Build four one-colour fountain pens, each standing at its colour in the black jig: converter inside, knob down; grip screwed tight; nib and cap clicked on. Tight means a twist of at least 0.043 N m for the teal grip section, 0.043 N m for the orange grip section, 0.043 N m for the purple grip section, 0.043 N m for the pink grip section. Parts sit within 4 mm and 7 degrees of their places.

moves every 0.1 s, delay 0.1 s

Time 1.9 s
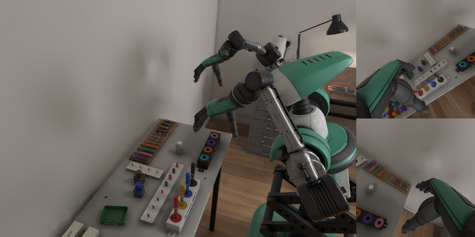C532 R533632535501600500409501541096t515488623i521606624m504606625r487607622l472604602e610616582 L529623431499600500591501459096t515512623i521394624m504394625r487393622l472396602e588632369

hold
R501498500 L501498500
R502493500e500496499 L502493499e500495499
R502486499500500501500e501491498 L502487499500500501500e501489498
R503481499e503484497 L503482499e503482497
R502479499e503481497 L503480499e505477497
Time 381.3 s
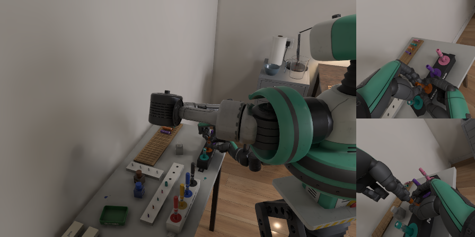C532 R534691498405521522522500598007t516535624i524558625m508557624r489543556l478542551e654663450 L533681500500600499559499419003t516463624i524445626m506445625r491460563l479461556e488602425

L499500499500552499500i498509497r500500497l500500498e491489470
L499500500500545498500e495485483
L499500501501540498500t500486495r499499497l500500498
L499499501501535499500
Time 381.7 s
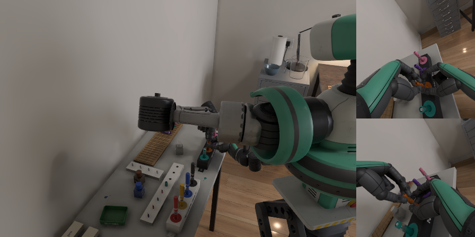C532 R534691498405521522522500597007t516535624i524558625m508557624r489543556l478542551e654663450 L533681499499600499489499401002t516462623i524445626m505445625r491460559l479460554e484597413

L499499501501530499500
L499499502500528500500r500499499l500499499
L499500502500528500500t500487495i498508497m500507497r500499499e501507505
L499500502500532500500t500489496i498507497m500506498e501519504
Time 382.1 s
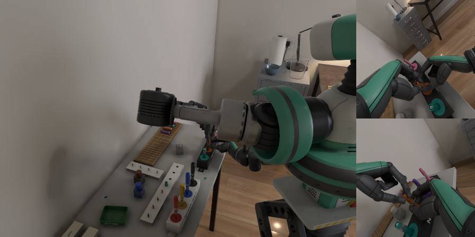C532 R534691498405521522522500597007t517535624i524558625m508557624r489543556l478542551e654663450 L532681500500600500447499416002t516462623i524445626m505445624r490459557l479460552e484594414

L499500500500537499500t501487495i498509496m500506497r500499499l500499499e503526508
L500499500501540499500t501486495
L501499501501547499500r500499499
L501499502500554500500
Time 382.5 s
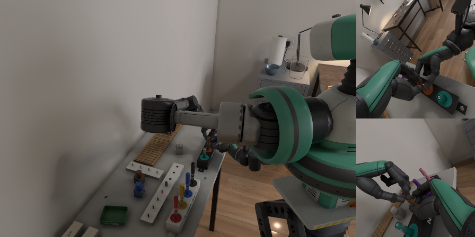C532 R534691499405521522522500597007t517536624i524558625m508557624r489543556l478542551e654663450 L532681500500600500413500451001t516462623i525446625m505447624r490458556l478459551e485602417

L502500502500559500500e522510547
L502500501500560499500
L502499501500560500500e531504548
L501499500500559500500
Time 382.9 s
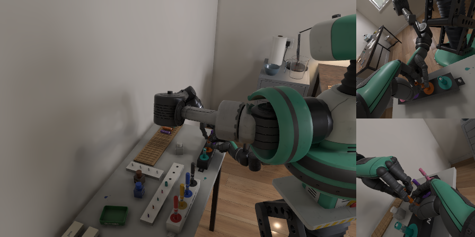C532 R534691499405521522523500597007t517536624i524558625m508558624r489543556l478542551e654663450 L533682501500600501404500528000t516462623i525446625m505447624r490457556l478458551e494606434

L502499500500559501500e534496540
L502500499499559501500
L501499500499552501500e526493525
L501500499499541501500
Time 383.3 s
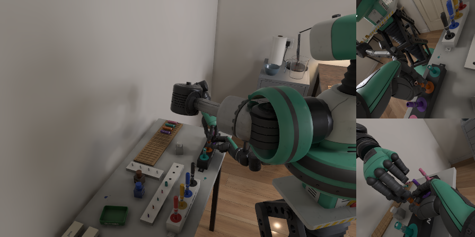C532 R534691499405521522522500597007t517536624i524558625m508558624r489543556l478542551e654663450 L533681501501600501456500590000t516461623i525445625m505447624r490457556l478458551e507606449

L500499499500524501500
L500500499500510501500
Rm497485493
Lt500492497i497506498m500503499
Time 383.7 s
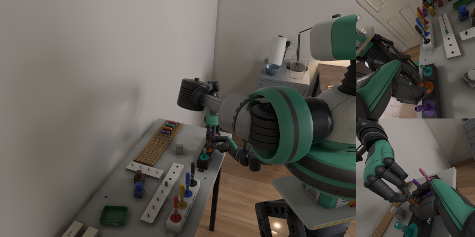C532 R534691498405521522522500597007t517536624i524558625m508558624r489543556l478542551e654663450 L533681501501600500493500600000t516461623i525445625m505447624r490457556l478458551e511604453

Rm498486494
Rm501488495 L500499500t500495498i498503498m501500499r500500501l500501501
L500499500500499500500t500502500i499497499m501495500r500501504l501501503
Lt499508501i500492500m501490501r500502508l501502507
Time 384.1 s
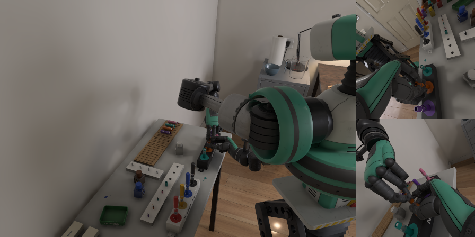C532 R534691498405521522522500597007t516536624i524558625m504558625r489543556l478542551e654663450 L533681501500600500493500600002t516462623i524444626m506446625r490458556l478459551e512605453

L500499500500497500500t499509501i500492500m500491501r500501505
Ri498490496m499486494 L500499500500487500500i500494500m500493501l500501504
L499500500500473500500t500503500i500498500m500498500r500500502l500500502
L498500500500458501500l500500502e484502486
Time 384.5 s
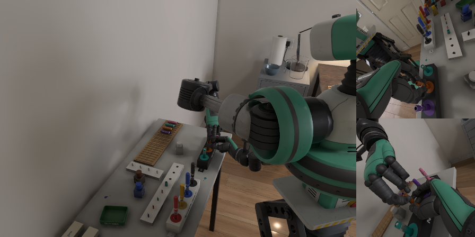C532 R534691498405521522522500598007t516536624i524558625m505558625r489543556l478542551e654663450 L534681501500600500485500599020t515470624i524436625m506436625r490459563l479461558e511605453

L498500500500448501500
Rm501487495 L499499500500443500500r500500502e470500469
L498499499500441499500
L498499498500441500500e467496455
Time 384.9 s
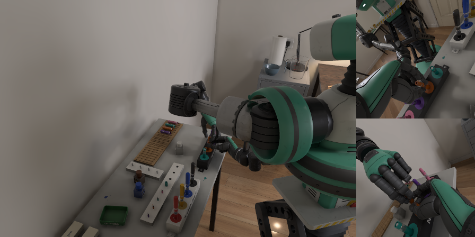C532 R534691498405521522522500597007t516536624i524559625m505558625r489543556l478542551e654663450 L533682501499600500426499567021t515471624i524435625m506435625r490459565l479461559e502606445

Rt502525489i498489496m500486493 L499499498500441500500
L500499498500441500500e474491452
L500500498500441500500
L500499498501448500500e485488463
